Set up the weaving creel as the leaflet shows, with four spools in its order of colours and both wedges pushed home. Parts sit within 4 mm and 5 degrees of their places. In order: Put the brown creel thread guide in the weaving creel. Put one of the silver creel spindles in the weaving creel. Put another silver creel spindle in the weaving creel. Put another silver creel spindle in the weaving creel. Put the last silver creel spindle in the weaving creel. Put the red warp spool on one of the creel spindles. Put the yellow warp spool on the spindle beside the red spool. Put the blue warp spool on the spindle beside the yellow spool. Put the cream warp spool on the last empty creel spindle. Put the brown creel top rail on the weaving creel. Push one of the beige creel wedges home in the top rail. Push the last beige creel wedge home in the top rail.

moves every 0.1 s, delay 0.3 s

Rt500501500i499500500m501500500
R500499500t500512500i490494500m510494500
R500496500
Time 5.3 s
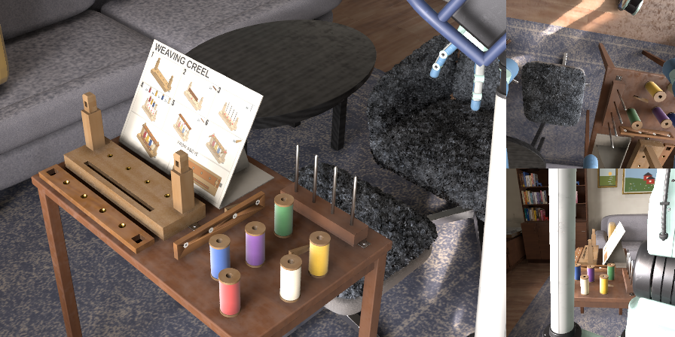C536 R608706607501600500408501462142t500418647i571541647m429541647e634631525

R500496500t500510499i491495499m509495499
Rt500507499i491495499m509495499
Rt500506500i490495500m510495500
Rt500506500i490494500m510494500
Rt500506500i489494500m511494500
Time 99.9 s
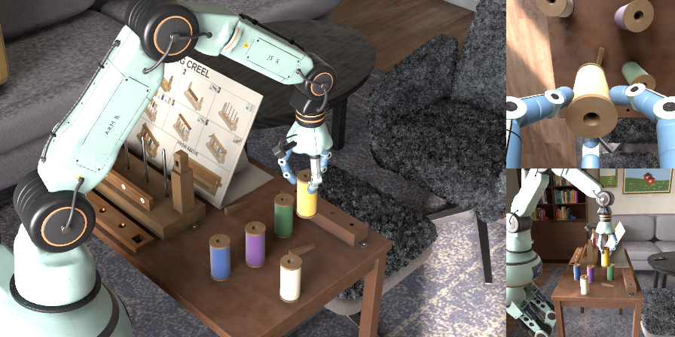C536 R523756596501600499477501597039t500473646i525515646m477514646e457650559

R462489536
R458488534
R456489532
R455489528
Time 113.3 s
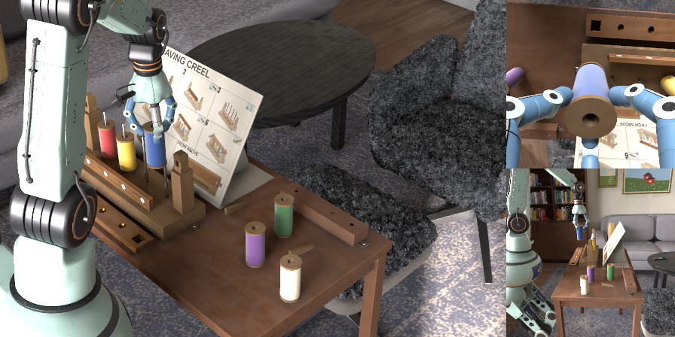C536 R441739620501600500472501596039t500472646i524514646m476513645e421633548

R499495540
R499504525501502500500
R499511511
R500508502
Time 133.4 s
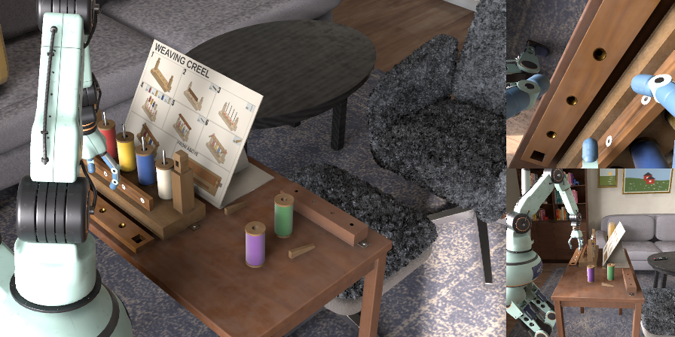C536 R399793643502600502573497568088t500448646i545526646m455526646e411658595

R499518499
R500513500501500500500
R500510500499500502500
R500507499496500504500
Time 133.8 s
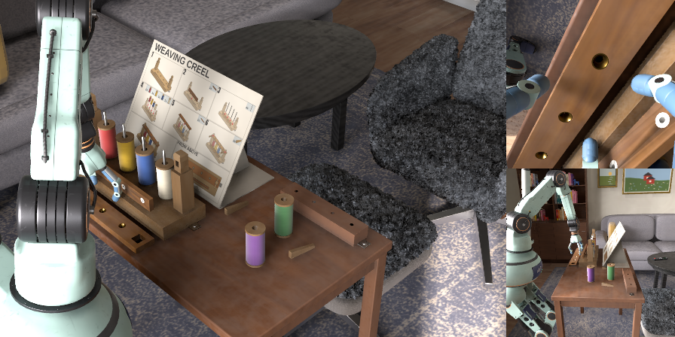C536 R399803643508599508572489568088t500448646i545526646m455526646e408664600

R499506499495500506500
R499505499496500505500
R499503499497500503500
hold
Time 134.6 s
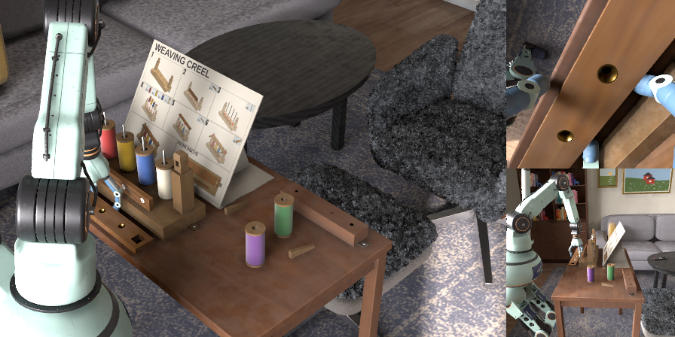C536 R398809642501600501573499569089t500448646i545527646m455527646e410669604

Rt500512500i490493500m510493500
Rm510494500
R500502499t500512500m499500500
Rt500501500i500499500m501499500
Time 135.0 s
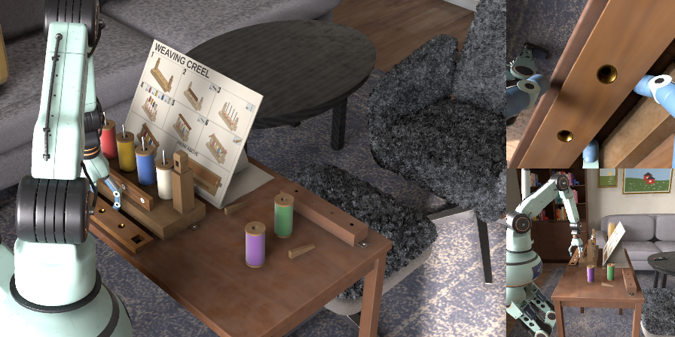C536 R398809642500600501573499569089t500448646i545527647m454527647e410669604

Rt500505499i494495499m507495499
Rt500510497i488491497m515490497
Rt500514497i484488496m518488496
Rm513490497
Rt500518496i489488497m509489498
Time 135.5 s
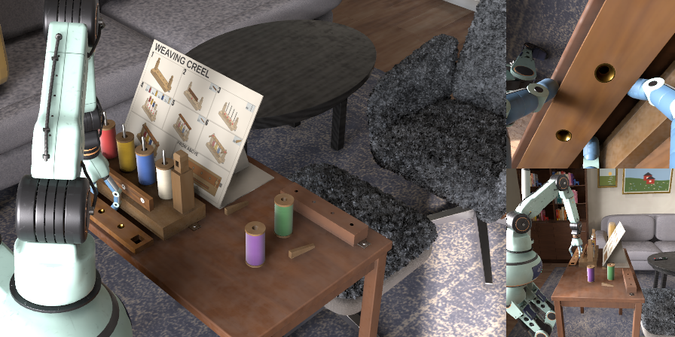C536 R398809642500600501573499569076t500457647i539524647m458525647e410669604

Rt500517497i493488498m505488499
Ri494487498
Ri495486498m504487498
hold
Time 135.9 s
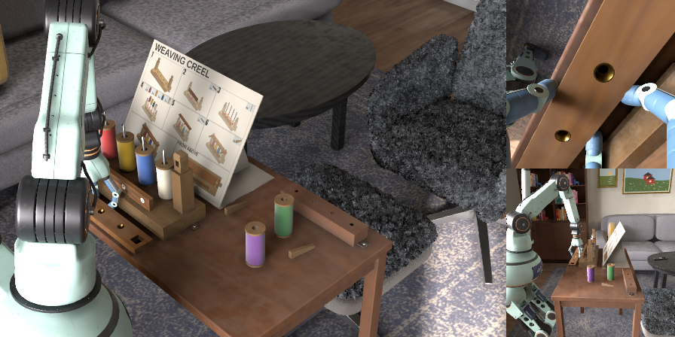C536 R398809642500600500573500569063t500458646i530522645m469522645e410669604

Ri496486497m503486498
R499497499
R498491498t500517496i497485497m502486498
R497483498
R497477497i499486498m502487498
R497472497i490491497m511492497
R498468499
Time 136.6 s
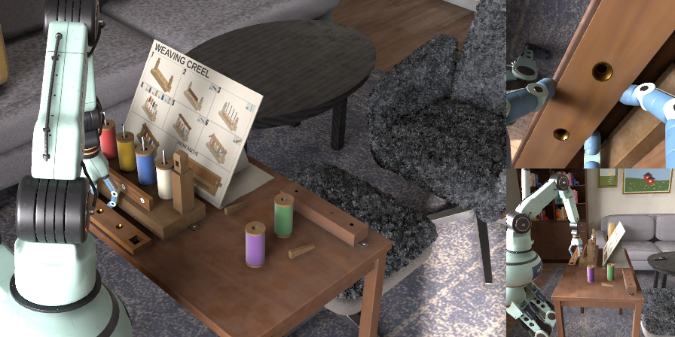C536 R398807642500600500573500569063t500456647i530520645m469520646e410668603

R500462500
R500455499m506490497
R500450500
R502448502i494489497m503489498
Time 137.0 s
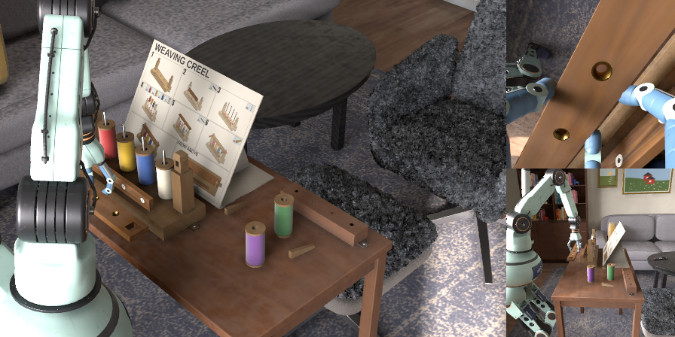C536 R396795641500600501573499569060t500456647i528521645m472521645e410659596

R507450506
R513453512i495488497
R521460519
R529469525
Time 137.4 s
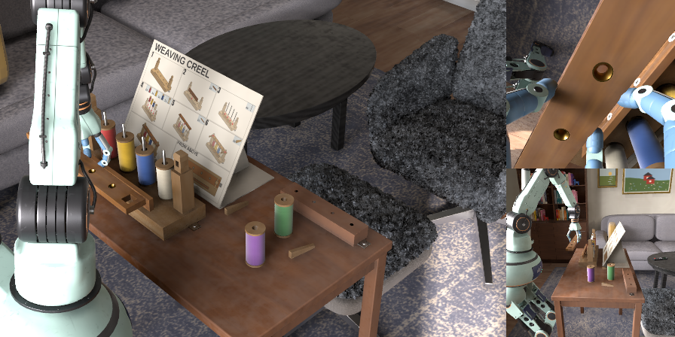C536 R397774641500600501573499569058t500456647i526521645m473521645e412648583

R535478529i496487497m502488498
R538485531
R536490531
R532494528
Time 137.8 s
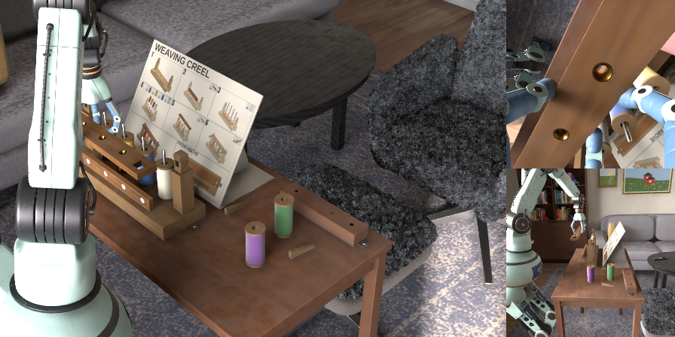C536 R406756649500600501573500569058t500456647i526521645m473521645e415645577

R524500520i497487498m502489498
R513508510
R504510503
hold
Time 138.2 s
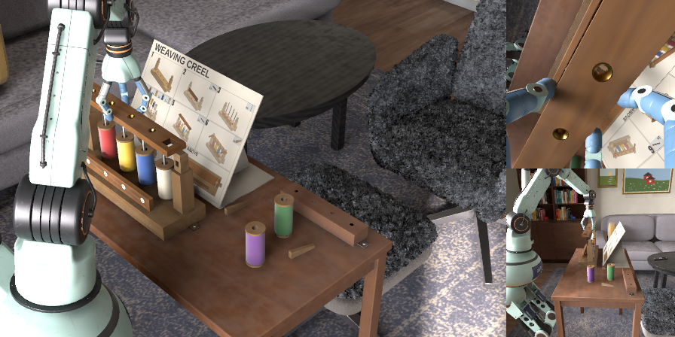C536 R421751662500600500573500569058t500456647i526521645m473520645e420650584

R500501500500500499500
Ri498486497m501488498
hold
R499502500
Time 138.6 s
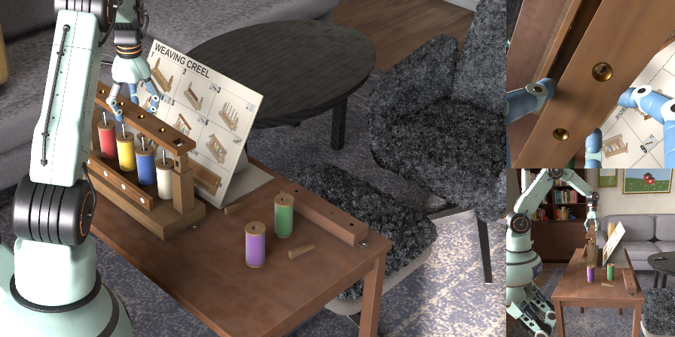C536 R425755665500600500573500569058t500456647i526521645m473520645e422652587

R498506500
R499509500499499501500i499487497m500489498
R499508500
R500507500500500500500
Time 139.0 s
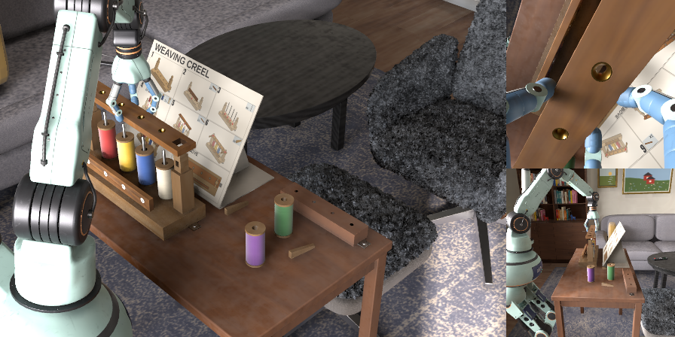C536 R425755665501600500573499569058t500455647i527520645m472520645e421653588

R500506500
R500506500i500486498m499489499
R500508500
R500509500
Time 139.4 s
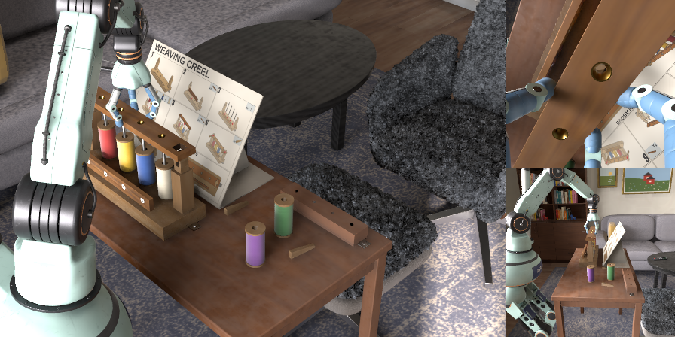C536 R424759665500600499572500569059t500455647i527520645m472520645e422654589

R499509500
R499509500
R500509500
R500509500
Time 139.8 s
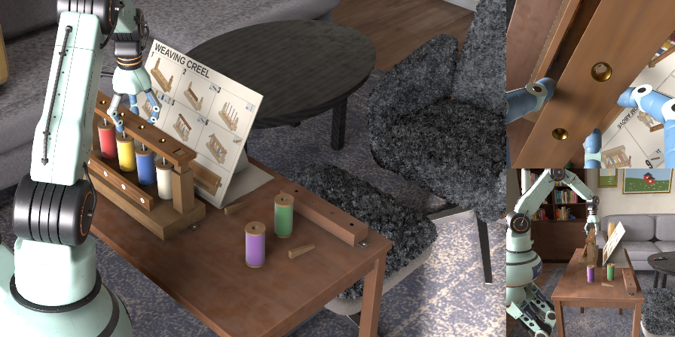C536 R425763665501600499572500569059t500455647i527520645m472520645e422655591

R499509500
R499509500
R499510500
R499508500
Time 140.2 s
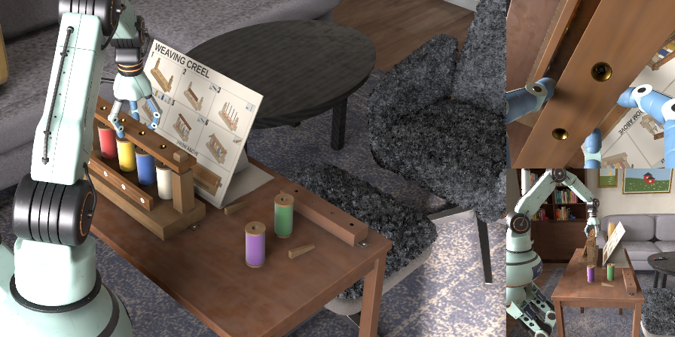C536 R425767665501600499572500569059t500455647i527520645m472520645e422657592

hold
hold
R500502500t500514497i497494499m502495499
Rt500505500i500497500m500497500
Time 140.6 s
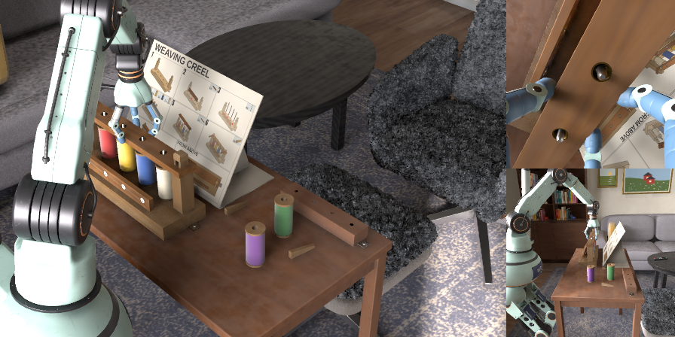C536 R424771665500600499572500569059t500455647i527520645m472520645e422658594

Rt500499500i501500500m499500500
Rt500497500i503501500m497501500
Rt500495500i505502500m495502500
Rt500490500i516506501m484506501
Rt500493500i517505501m484505501
Rt500499500i512503501m489503501
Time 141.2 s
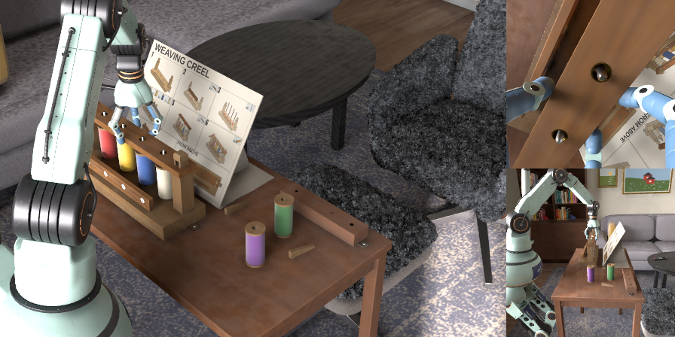C536 R424771665500600499572500569062t500453647i527521645m472521645e422659594

Rt500503500
hold
hold
hold
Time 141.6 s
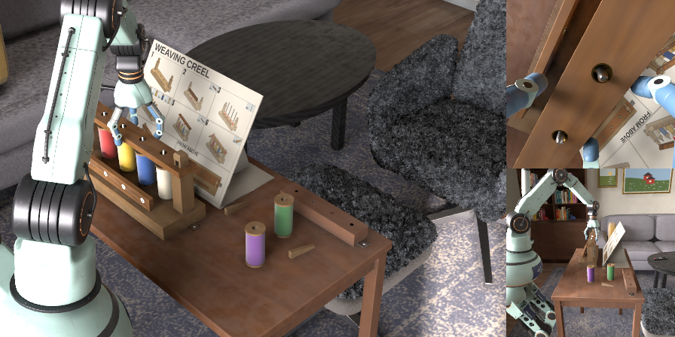C536 R424771665500600499572500569088t500446647i544526646m456526646e422659594

R500492500t500511499i490493500m510494500
R500482500
R500470500500499500500t500512500i490494500m510494500
R502463499500496500500t500498500i490494500m510494500
R513465496500491500500i490495500m510494500
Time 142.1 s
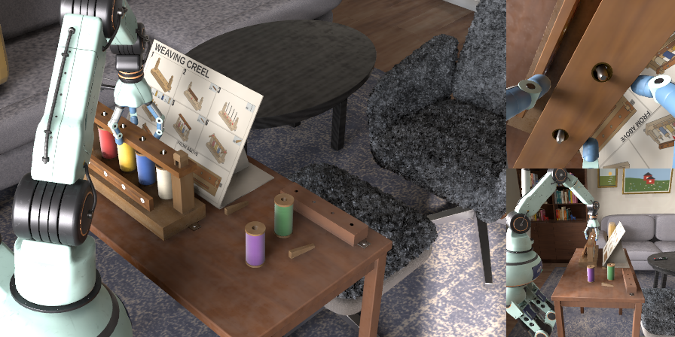C536 R424770665500600499572500569083t500451647i543525646m457525646e422658593

R526474493500486500500i490494500m510494500
R539490490499484500500i490494500m510494500
R547505488499485500500t500504500i498499499m502499499
R551512485500486500500t500514498i490494495m510494495
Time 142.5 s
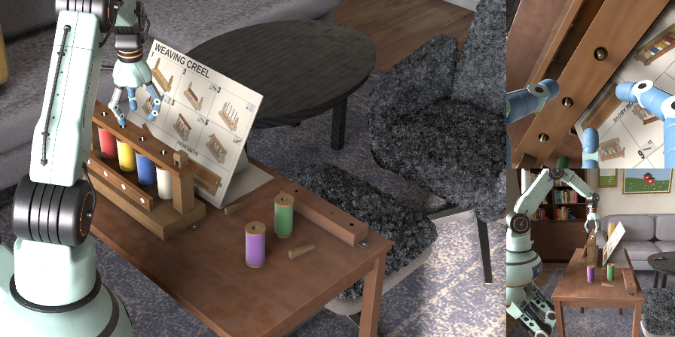C536 R427756664501600500567500574059t500456647i530517646m470517647e422653587

R551513483500486500500t500510500i497498500m503498500
R549513479500487499500t500511501i499499502
R546513476500487499500t500510501i501501503
R543512472500485499500t500511500m500500501
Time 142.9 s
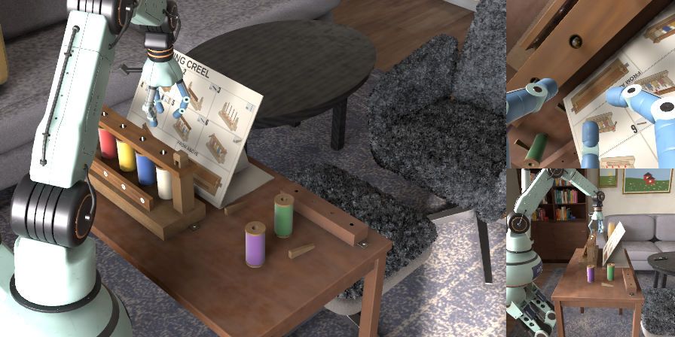C536 R446755659500600500548500587045t500459646i522512645m478512645e430652584

R541513469500483500500t500506498i491495497m508495497
R538513466500484500500t500512494i481489490m518490490
R538513463500485499500t500502500i497498499m503499499
R538513462500485499500t500506499i495497498m504498498
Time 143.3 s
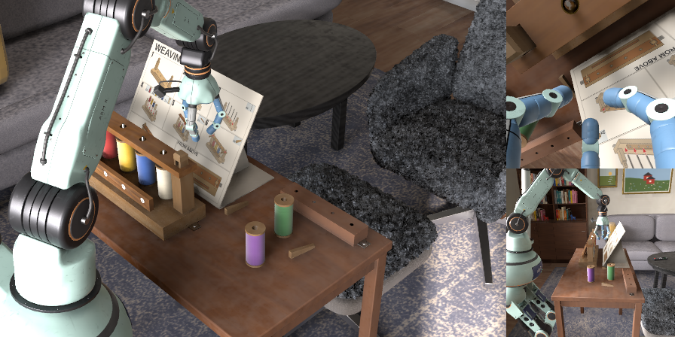C536 R467761649500600500528500596032t500473647i520511647m481511646e438652581

R537513463500486499500t500494503i509505505m491505505
R537513463500486499500t500498502i509505504m491505504
R537512462500485499500
R537513462500485500500
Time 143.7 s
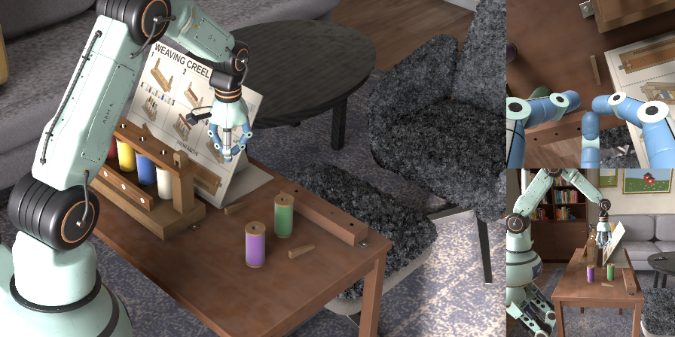C536 R484767633500600500504500600013t500480645i510506643m490506643e445652575

R537513463499486500500
R535514465499485499500
R532515469500483499500
R528522472500484499500
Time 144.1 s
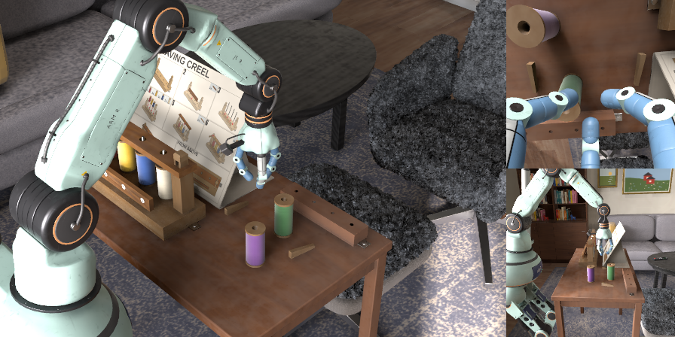C536 R501773616500600501482499598027t500478646i518510647m481511646e454653570

R523530476500486499500
R516536484500487499500
R510539491500489499500
R504531497500493499500
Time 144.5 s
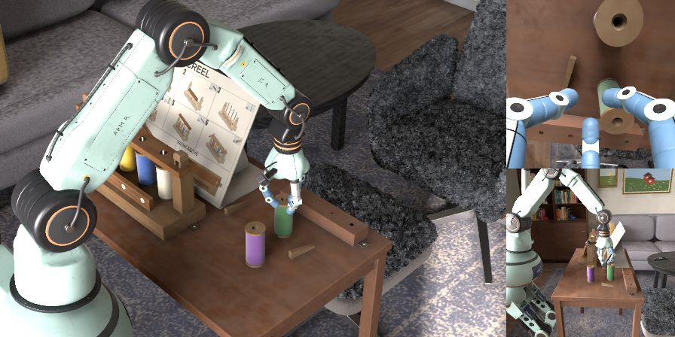C536 R516781602500600500459499591028t500478647i519511647m481511647e463658567

R501521499499496500500
R500510500
R499503500
hold
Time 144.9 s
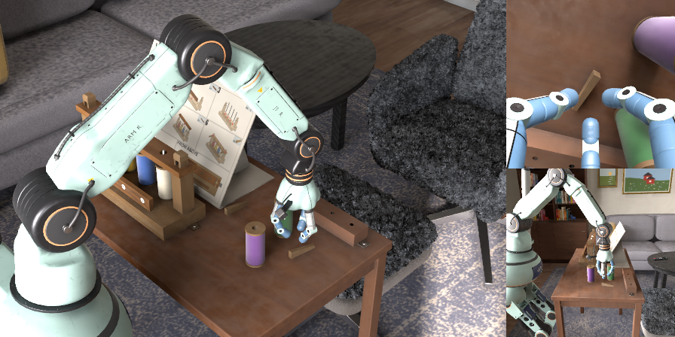C536 R521796597500600501445500584028t500478647i519511647m481511647e472667568

R500500500
R500501501
R499507502
R499514504500500499500
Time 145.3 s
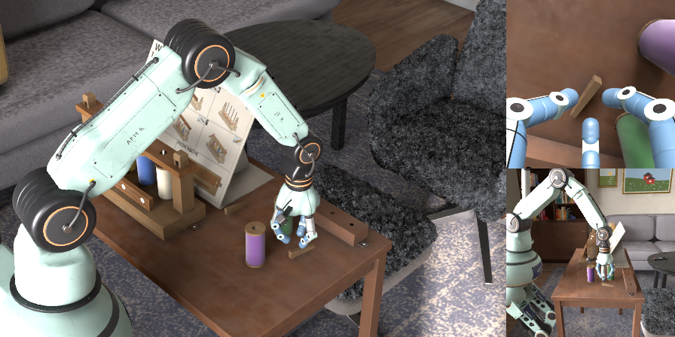C536 R521799597500600500444500583028t500478647i519511647m481511647e473669569

R499518504
R499518502
R500516500
R500512500
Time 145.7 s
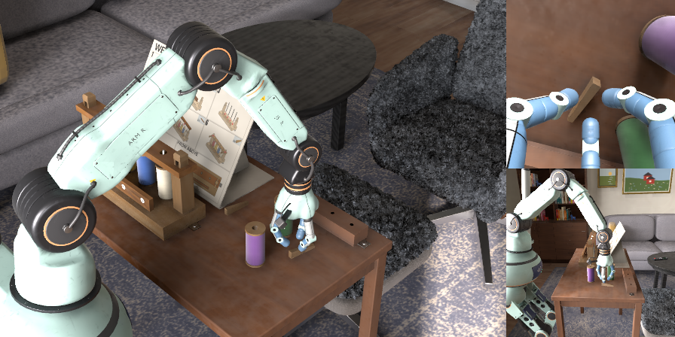C536 R520803599501600500444501583028t500478647i519511647m481511647e474671570

R500506500
hold
hold
Rt500505500i496498500m504498500
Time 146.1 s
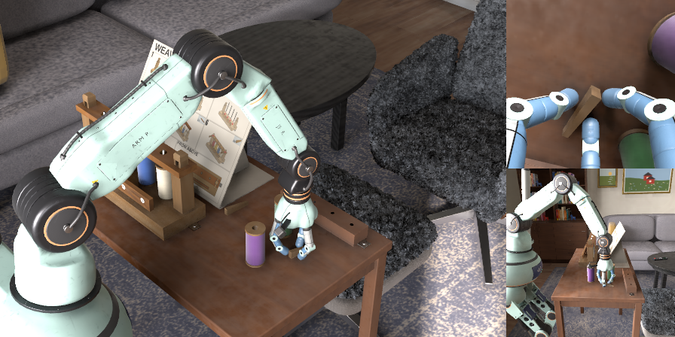C536 R520809599501600500444501583028t500478647i519510647m481511647e476676572

hold
Rt500505500i495498500m504497500
R500501500t500505500i495498500m504497500
Rt500502499i497498499m503498499
Rt500505498i493496497m507496497
